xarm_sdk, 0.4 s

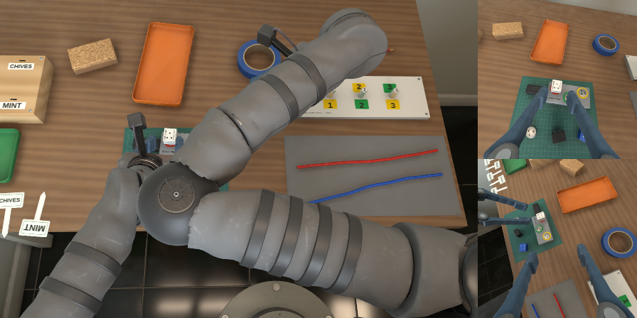R 427 -419 167, 47 18 -86, 29 -96 -4, 86. L 555 -272 95, 30 -58 -76, -89 -45 0, 41. Camera 294 -80 815, 14 -32 -94, -87 -50 4
right.set_servo_cartesian([427.0, -418.8, 167.3, -177.2, -30.3, 15.6])
right.set_gripper_position(590)
left.set_servo_cartesian([554.7, -271.5, 95.5, -179.9, -40.7, -63.3])
left.set_gripper_position(282)

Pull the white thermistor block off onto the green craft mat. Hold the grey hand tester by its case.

right.set_servo_cartesian([476.3, -366.5, 126.0, -177.6, -39.6, 20.5])
left.set_servo_cartesian([554.8, -271.9, 95.1, -179.8, -41.0, -63.4])
